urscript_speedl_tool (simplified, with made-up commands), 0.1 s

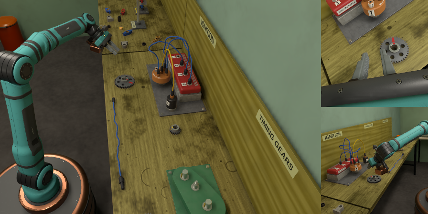R -229 889 1340, 72 67 -19, -26 1 -97, 26. Camera 1884, 2 71 71, 100 -3 0

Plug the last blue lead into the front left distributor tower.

speedl(in_tool([0.000, 0.000, 0.000, 0.00, 0.00, 0.00]), a=5)
rq_move(195)
